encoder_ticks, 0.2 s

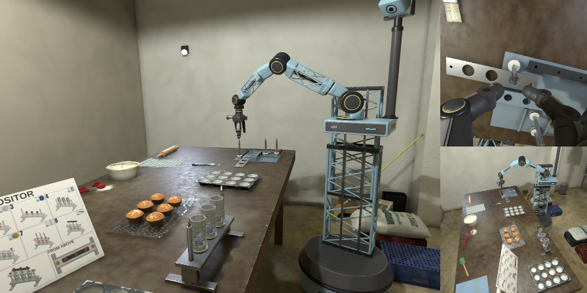R joints 66 55 -32 79 32 54 46, 129 -795 200, 0 -1 -100, -88 -48 0, 29, tips 0 -28 176, 30 124 157, 0 25 178, -30 124 158. Torso joints 720. Base. Camera 1960 487 566, -76 -62 -20, -62 78 -3
2801,2676,1686,2949,2415,2663,2567,29,0,-28,176,30,124,157,0,25,178,-30,124,158,720,0,0,2048

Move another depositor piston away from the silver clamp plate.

2807,2693,1694,2947,2422,2648,2562,30,0,-27,176,30,124,157,0,25,178,-30,124,156,719,0,0,2048
